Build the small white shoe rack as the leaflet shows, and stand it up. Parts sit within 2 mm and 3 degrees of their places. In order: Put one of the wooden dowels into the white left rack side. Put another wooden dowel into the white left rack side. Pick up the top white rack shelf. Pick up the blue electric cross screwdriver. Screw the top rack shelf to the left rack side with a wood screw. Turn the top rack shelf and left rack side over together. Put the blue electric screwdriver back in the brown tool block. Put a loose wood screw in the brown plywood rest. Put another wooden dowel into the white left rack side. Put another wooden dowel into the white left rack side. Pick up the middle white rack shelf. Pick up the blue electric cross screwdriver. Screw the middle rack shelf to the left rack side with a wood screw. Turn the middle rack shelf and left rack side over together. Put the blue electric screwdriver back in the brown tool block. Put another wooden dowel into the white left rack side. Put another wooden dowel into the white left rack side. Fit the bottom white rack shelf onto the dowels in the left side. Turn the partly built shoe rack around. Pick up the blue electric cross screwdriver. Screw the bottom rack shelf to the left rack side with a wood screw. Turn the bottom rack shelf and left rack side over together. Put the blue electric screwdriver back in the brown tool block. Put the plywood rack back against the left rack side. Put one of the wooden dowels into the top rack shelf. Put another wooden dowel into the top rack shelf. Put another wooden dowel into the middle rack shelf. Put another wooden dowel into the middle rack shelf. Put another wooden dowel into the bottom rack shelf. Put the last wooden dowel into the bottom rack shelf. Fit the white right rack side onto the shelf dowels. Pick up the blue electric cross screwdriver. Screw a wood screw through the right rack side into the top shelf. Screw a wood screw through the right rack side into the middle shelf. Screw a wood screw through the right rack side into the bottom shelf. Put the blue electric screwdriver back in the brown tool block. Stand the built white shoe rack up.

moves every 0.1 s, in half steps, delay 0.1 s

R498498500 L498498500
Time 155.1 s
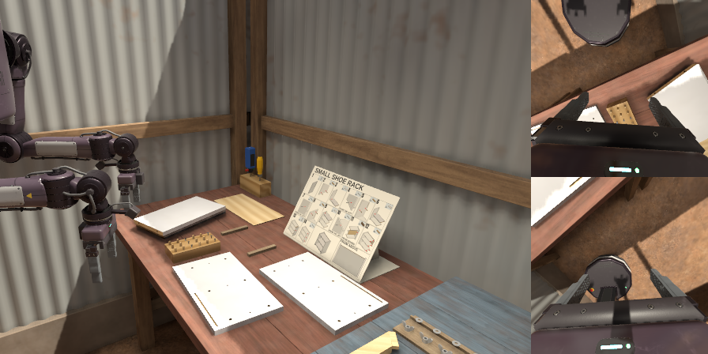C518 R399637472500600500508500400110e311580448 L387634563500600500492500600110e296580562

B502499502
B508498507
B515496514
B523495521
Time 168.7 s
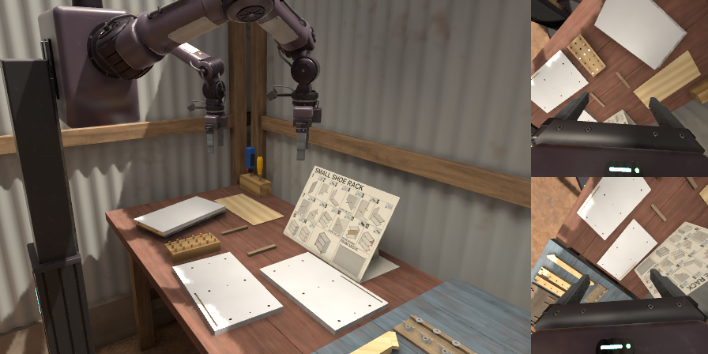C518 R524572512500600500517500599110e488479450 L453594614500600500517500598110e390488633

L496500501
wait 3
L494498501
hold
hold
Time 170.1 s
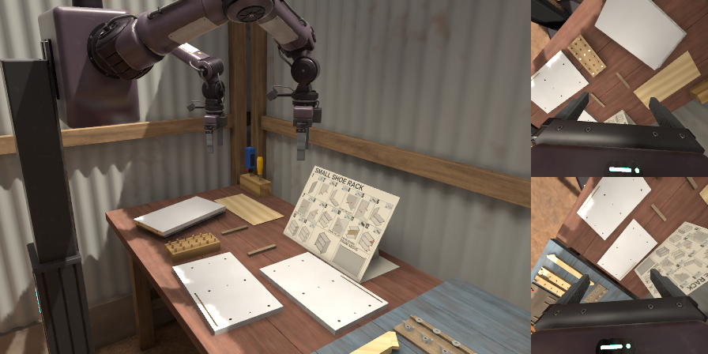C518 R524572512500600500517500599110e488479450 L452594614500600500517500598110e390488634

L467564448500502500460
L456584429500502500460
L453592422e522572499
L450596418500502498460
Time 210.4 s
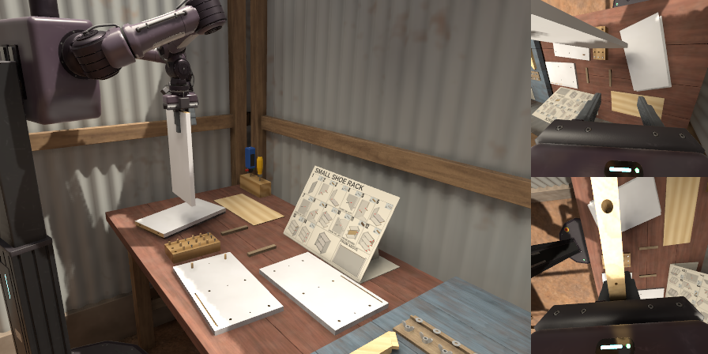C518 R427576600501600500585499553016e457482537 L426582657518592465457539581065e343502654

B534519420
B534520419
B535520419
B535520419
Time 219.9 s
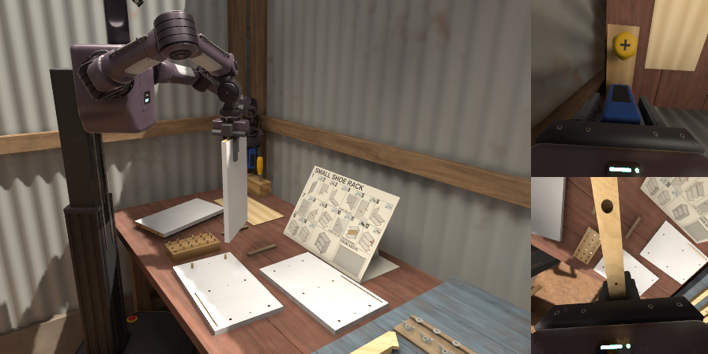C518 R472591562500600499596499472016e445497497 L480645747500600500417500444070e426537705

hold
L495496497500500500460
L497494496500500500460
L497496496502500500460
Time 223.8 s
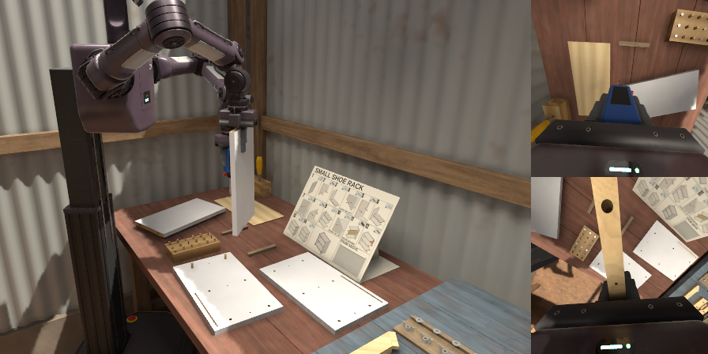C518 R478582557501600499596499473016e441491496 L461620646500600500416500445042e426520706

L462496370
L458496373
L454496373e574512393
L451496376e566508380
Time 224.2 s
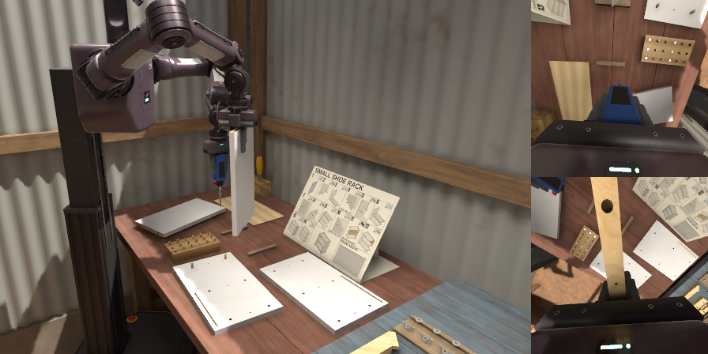C518 R478582557501600499596499473016e442491496 L453620617500600499416500445042e444522688

L449496376e555492369
L449496376498502500500e542496363
L451496380e524506367
L454500387e510500371
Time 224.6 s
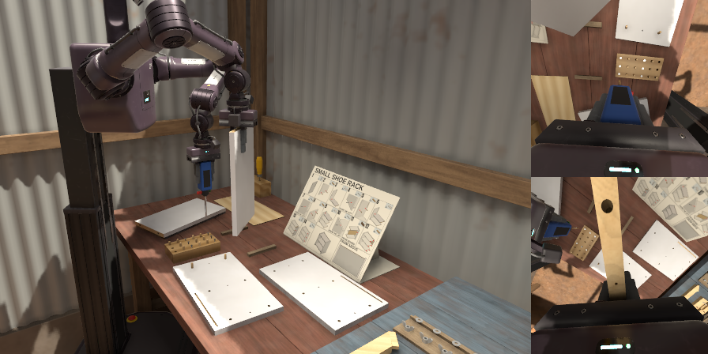C518 R478582557501600499596499473016e442490496 L441620586500600499416500446042e458523652

L458504403e501488387
L467510424
L476520447
L486526472
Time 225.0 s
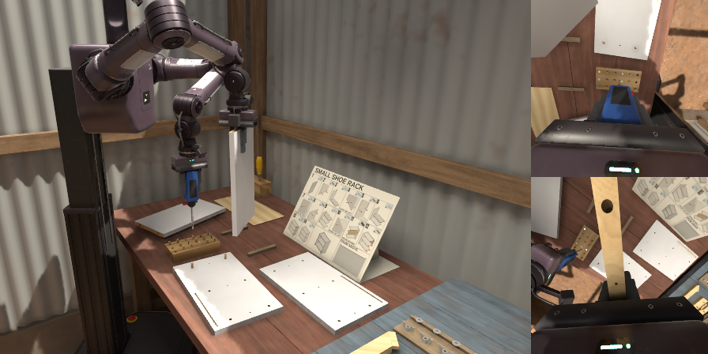C518 R478582556501600500596499473016e441491496 L434623568500600499416500446042e457524632

L493528491
L498528500
L498524502e498530500
L496512503
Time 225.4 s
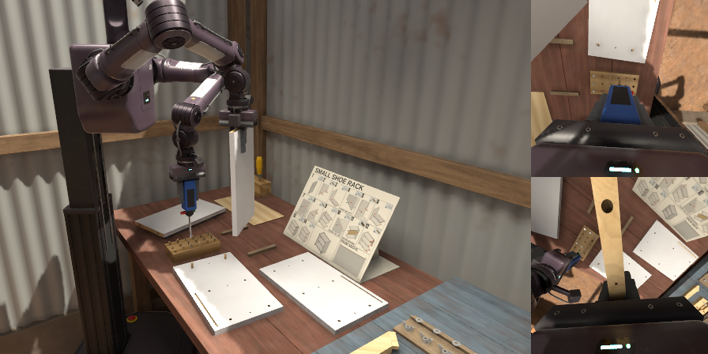C518 R478582557501600499596499473016e442491496 L434629567500600499416499446042e457527630

hold
hold
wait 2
L499496504
R499494504 L499498506
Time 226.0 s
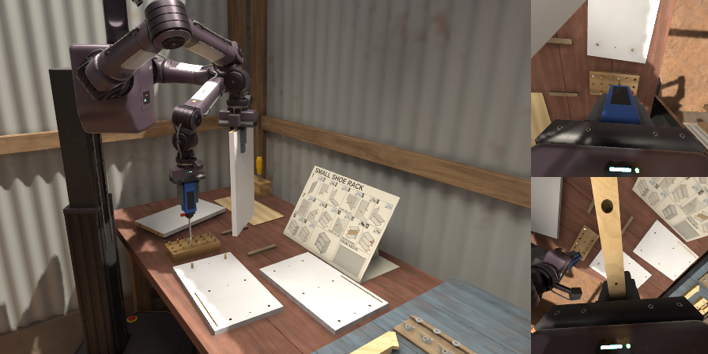C518 R478582557501600500596499473016e441491496 L434630567500600499416499446042e457530630

hold
hold
hold
hold
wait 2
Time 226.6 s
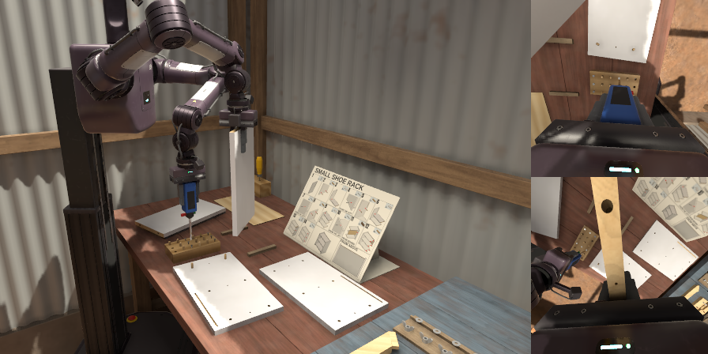C518 R478582557501600500596499473016e442491496 L434630567500600499416499446042e457530631

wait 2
L498508502502502500500
L498518500
L498518500
L498512502
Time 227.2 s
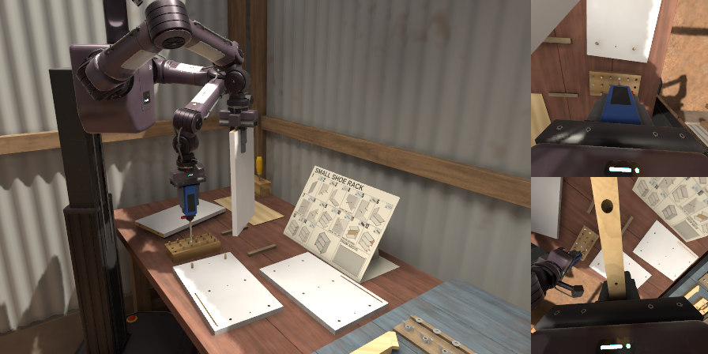C518 R478582557501600499596499473016e442491496 L434633567500600500415500447042e456531629

L496510503
L496510503
L498508502
L498508502
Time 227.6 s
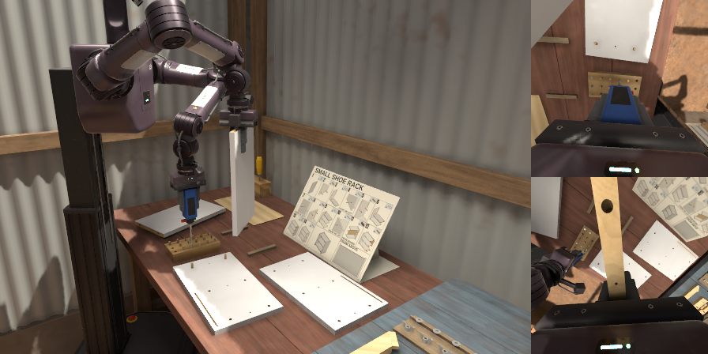C518 R478582557501600499596499473016e442491496 L434636567500600500415500447042e456533629

hold
hold
hold
L499488504
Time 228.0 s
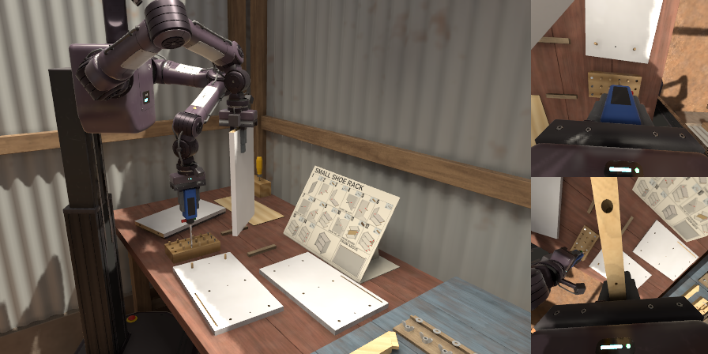C518 R478582557501600500596499473016e442491496 L434636567500600500415500447042e456533629

L499468504
L498452502
L496450503
L494458501
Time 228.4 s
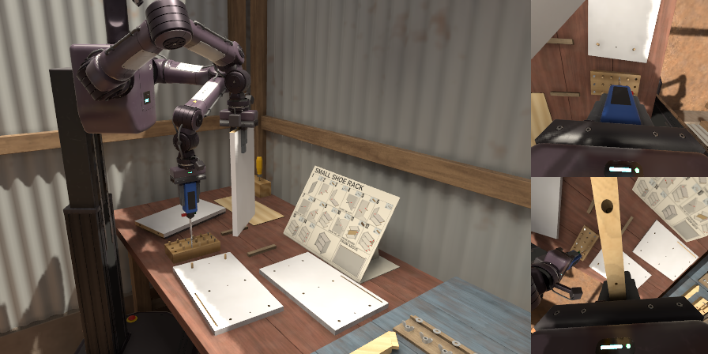C518 R478582557501600500596499473016e442491496 L434629567500600500415500447042e457530630

L496470503
L498484502
hold
L498496502
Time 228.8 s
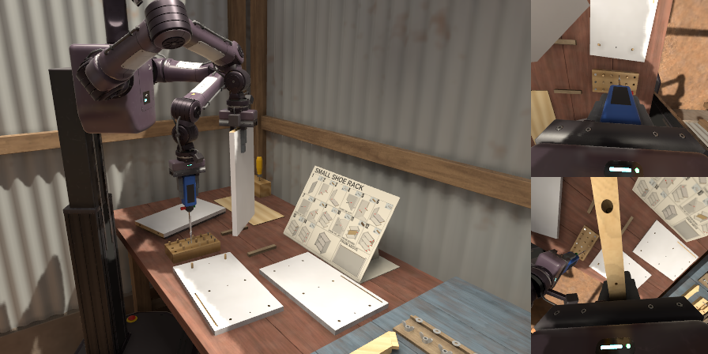C518 R478582557501600500596499473016e442491496 L434624567500600500415500447042e457527631

hold
L499492506
L510472525
L523448547e504438546
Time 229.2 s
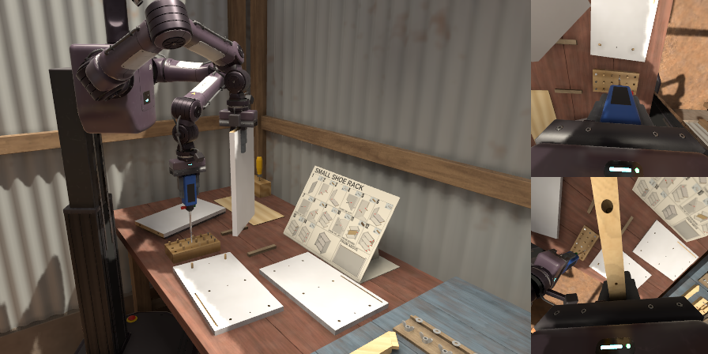C518 R478582557501600500596499473016e442491496 L435623568500600500415500447042e457526631

L532434572e502422574
L539430592e493434598
L540428597e480424606
L540428597e468422603
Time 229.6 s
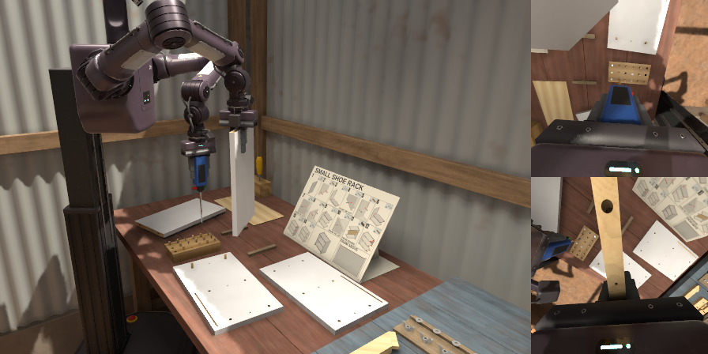C518 R478583557501600499596499473016e442491496 L444608587500600499415500447042e456508653

L542426597502500500500
L539428595
L541430595e441456599
L542430597e431448584
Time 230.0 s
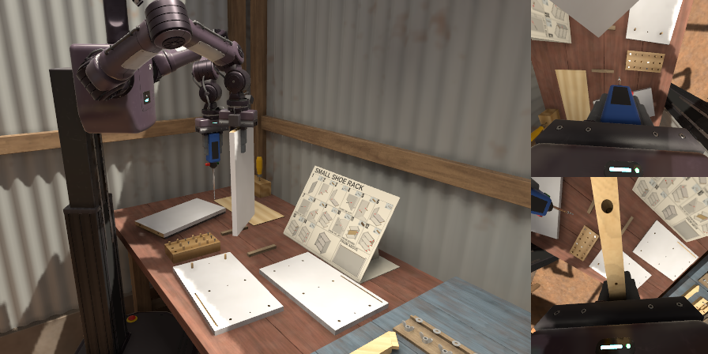C518 R478582557501600499596499473016e441491496 L454592608500600500415500447042e445496677

L542428597e428454577
L542428597e424456563
L542428597e428466552
L541426595e435478543
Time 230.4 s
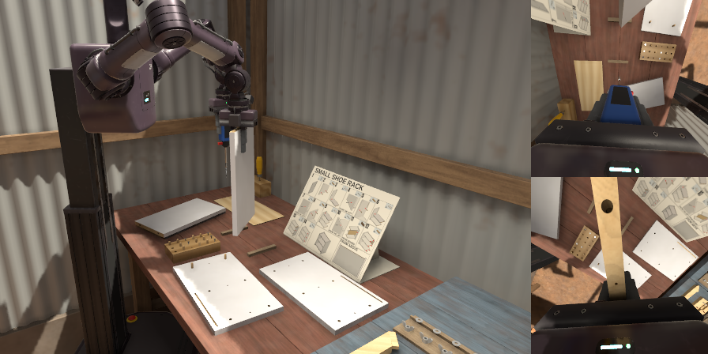C518 R478582557501600499596499473016e442491496 L463577630500600500415500447042e428487692

L541428595e441472526
L543428595e450474517
L543426595e458468504
L539432590e467468494
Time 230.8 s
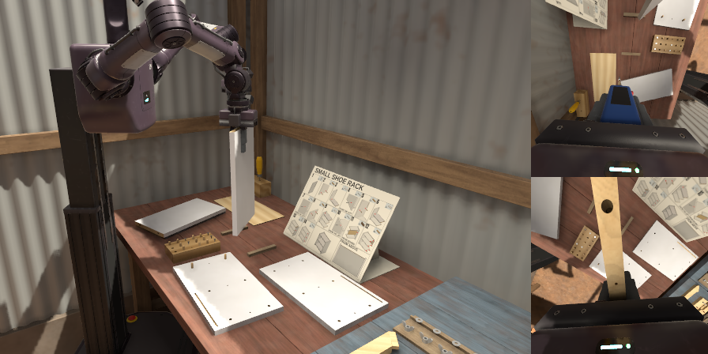C518 R478582557501600499596499473016e442491496 L473562650500600499415500447042e415482698

L522456556e484478490
hold
L500494500
hold
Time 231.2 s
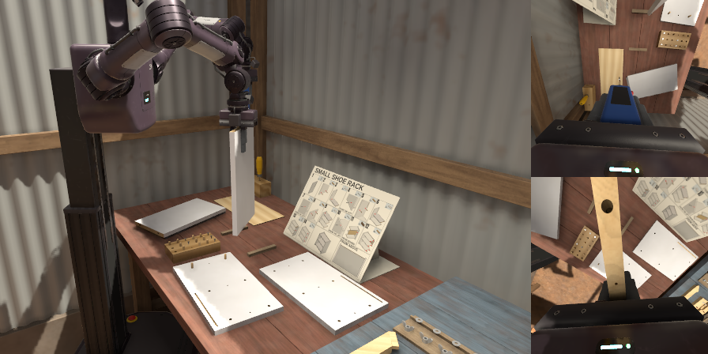C518 R478582558501600499596499473016e442491496 L476557658500600500415500447042e412479697

hold
L496498499
hold
B499498501
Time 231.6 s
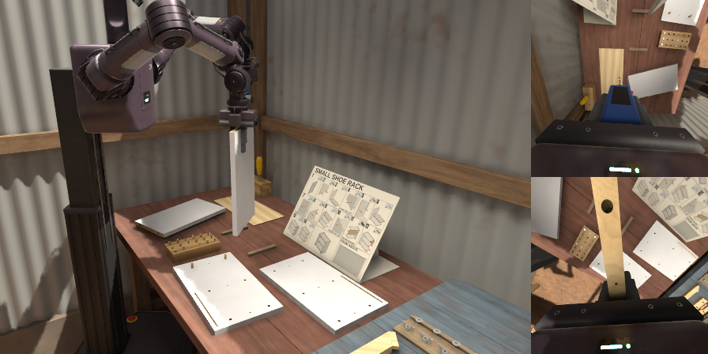C518 R478582557501600499596499473016e442491496 L476557658500600500415500447042e412479697

B497491504
B493481508
B490471511
B486462515
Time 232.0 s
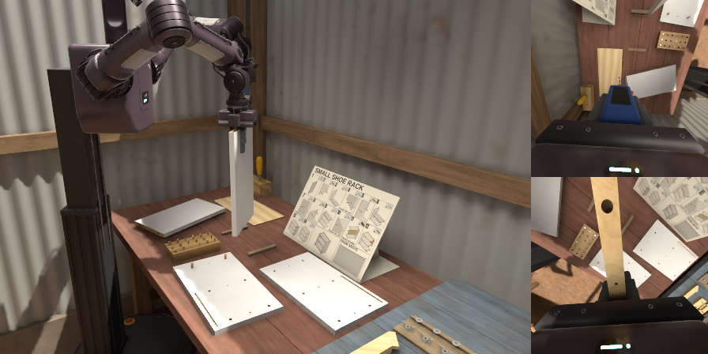C518 R477582555501600499597499475016e441491493 L473558655500600500416500445042e410479694

B484454518
B482447521
B480442523
B479440524
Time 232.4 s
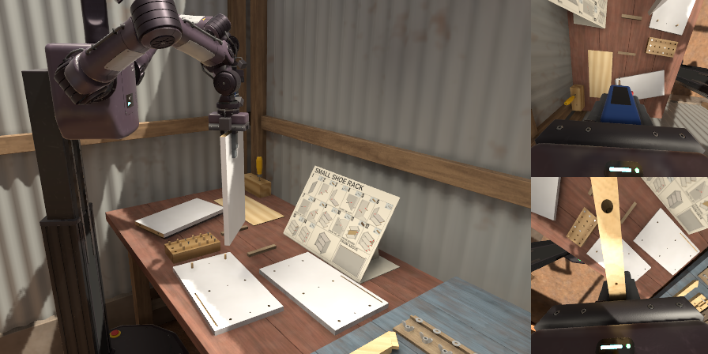C518 R472582538501600499598499480016e440491477 L462557638500600500420501441042e398479676

B479439525
B479439525
B480440524
B481443523
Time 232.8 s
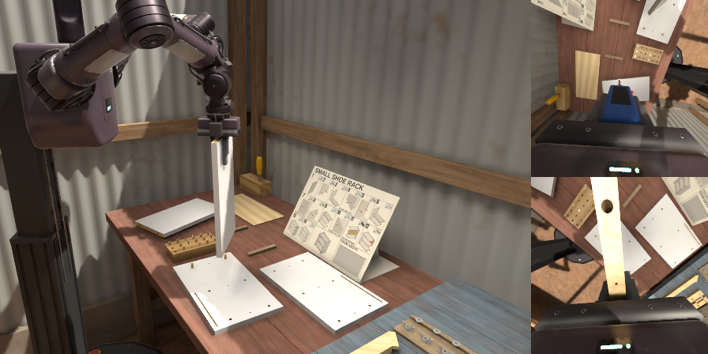C518 R467582520501600499599499488016e440491456 L449557619500600500424500435042e382479651

B482448521
B484455518
B487463515
B490471512
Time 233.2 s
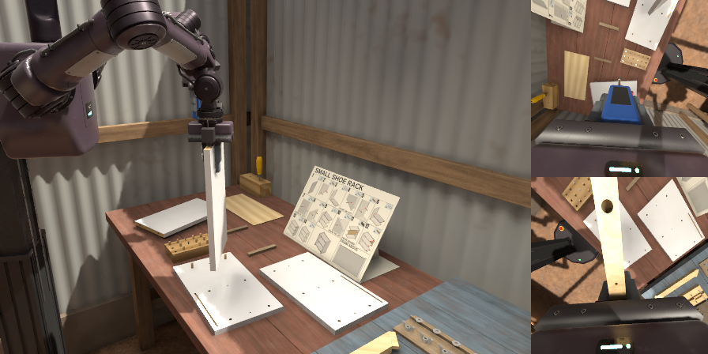C518 R464582503501600500600499494016e441491438 L441557600500600501428501430042e371479629

B493481508
B497491504
hold
hold
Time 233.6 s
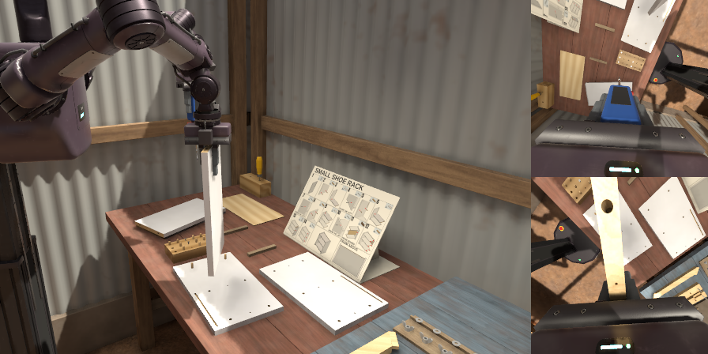C518 R463582498501600500600499496016e442491431 L438557595500600501430501429042e367479620

hold
hold
hold
hold
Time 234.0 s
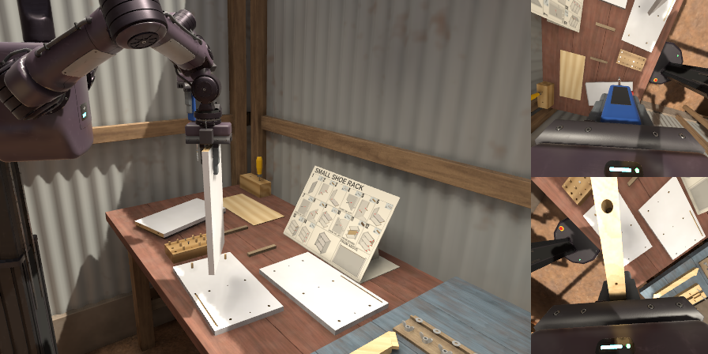C518 R463582500501600499600499496016e442491431 L438557597500600500430500429042e367479620

hold
hold
hold
R487502524502514500500
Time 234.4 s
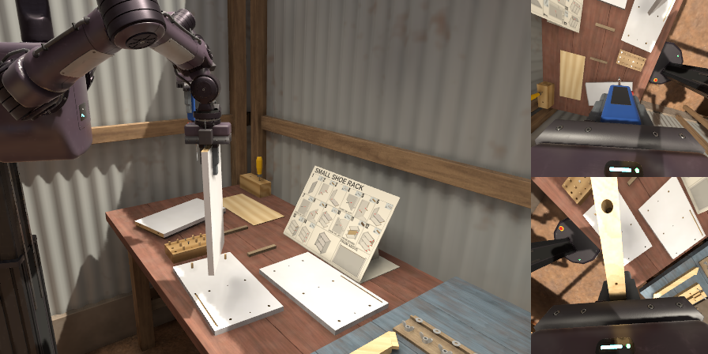C518 R463582499501600500600499496016e442491431 L438557596500600500430500429042e367479620

R476510546502530500500
R470514563502538500500
R469516571502542500500
R468516573504544501500e518518570
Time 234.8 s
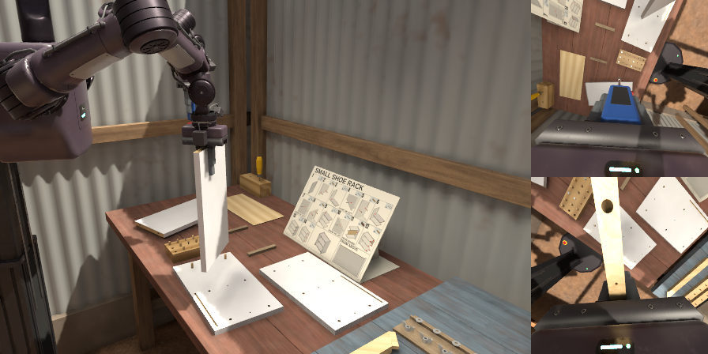C518 R459586510502600499596498473016e445493439 L438557596500600500430500429042e367479620

R467518571504546501500e508508576
R467518571504546501500e502502576
R467516569502546500500e502512576
R469514567502544500500e504526570
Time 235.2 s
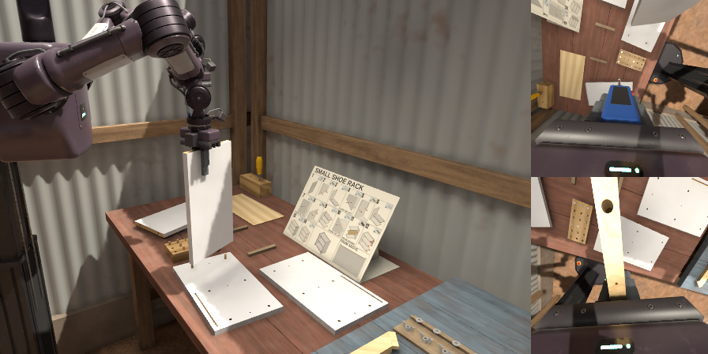C518 R452591528500600499578499438016e447496459 L438557596500600500430500429042e367479620

R471516565504542499500e501530566
R474514558504538499500e498528559
R476510548502532500500e495522551
R483510535502524500500e495518539
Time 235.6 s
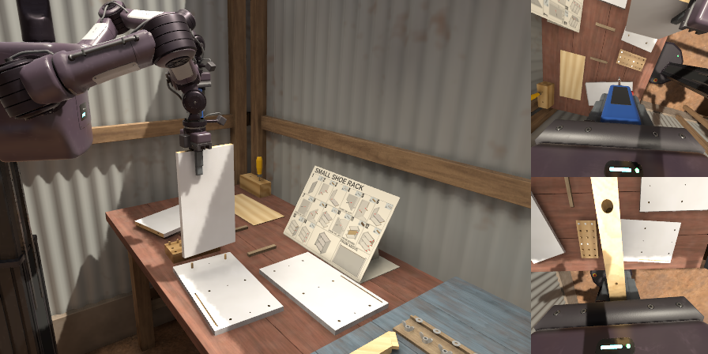C518 R447595541500600499559499419016e447500469 L438557596500600500430500429042e367479620

R489510522504516499500e496516529
R493518509502508500500e499516518
R496524501e500518516
R497526496e502518512
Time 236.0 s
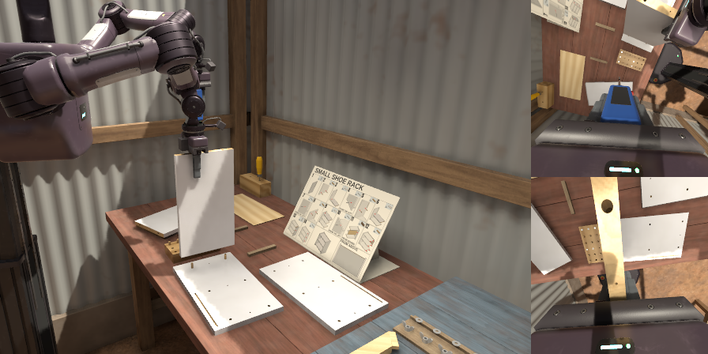C518 R445601545499600500550500413016e447505476 L438557596500600500430500429042e367479620

R497522496e501516508
R499510496e499508508
hold
hold
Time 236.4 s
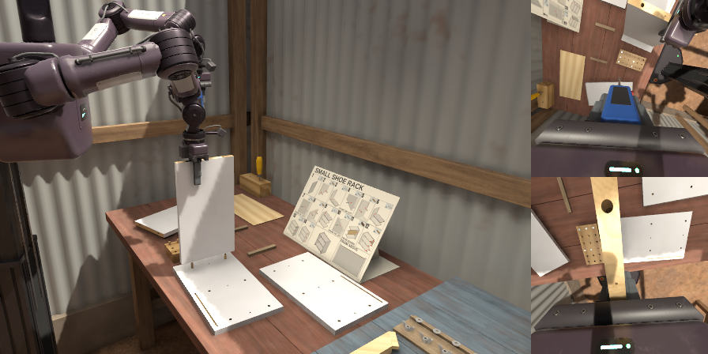C518 R445605545499600499550500414016e447507476 L438557596500600500430500429042e367479620

hold
hold
R497494496502500498500
hold
hold
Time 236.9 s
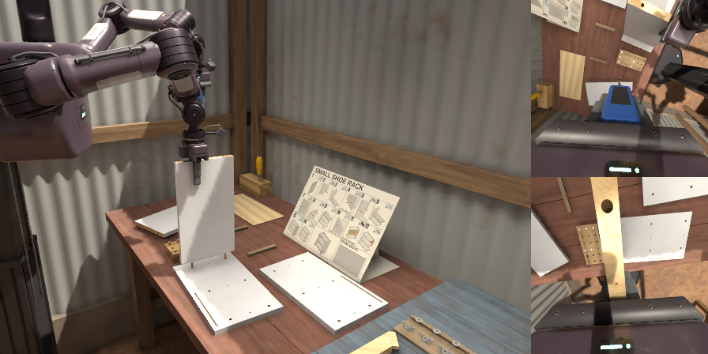C518 R445605545499600500550500414016e447507476 L438557596500600500430500429042e367479620

hold
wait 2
R498498498
R497502496502502498500
hold
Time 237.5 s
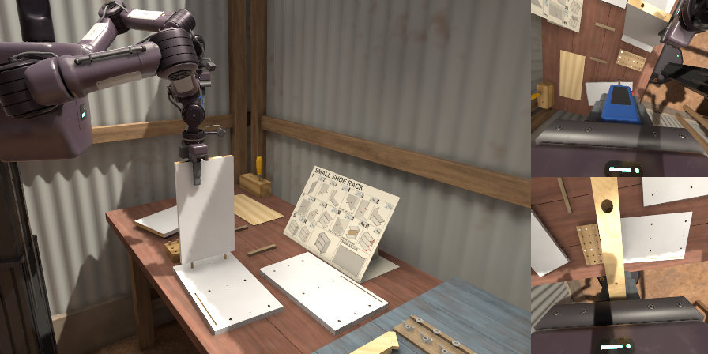C518 R445605545499600500550500414016e447507476 L438557596500600500430500429042e367479620

R499496496
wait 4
R497494496
R499494492
hold
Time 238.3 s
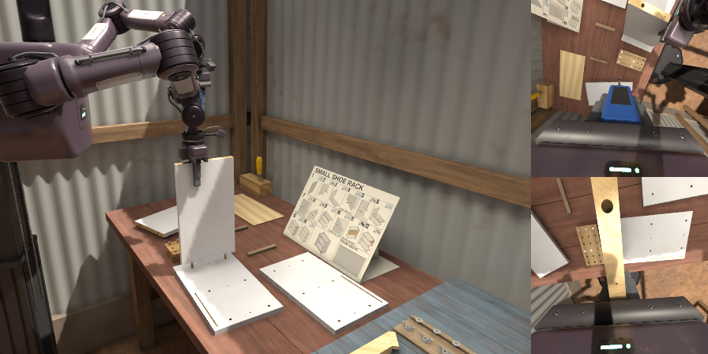C518 R445606545500600500550500413016e448508476 L438557596500600500430500429042e367479620

hold
hold
hold
hold
R496496501
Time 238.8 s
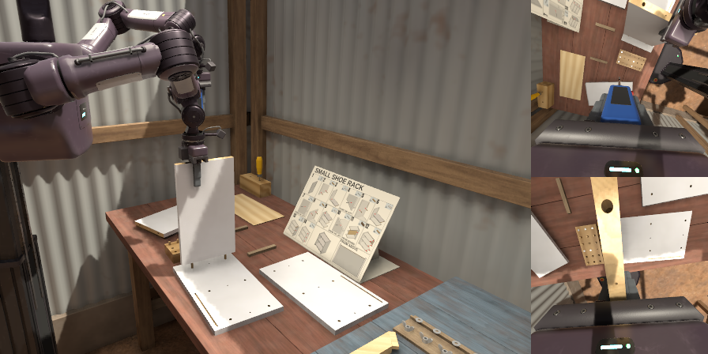C518 R445606544500600500550500413016e448508476 L438557596500600500430500429042e367479620

R496502501
R498506498
R499508496
R497506496
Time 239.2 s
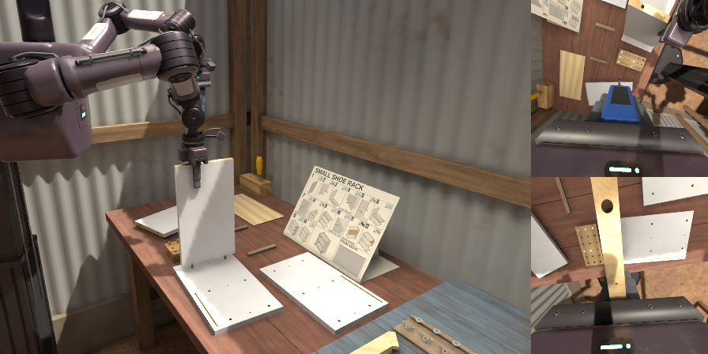C518 R445608545500600500550500413016e448509476 L438557596500600500430500429042e367479620

R497502496
R497502496
hold
hold
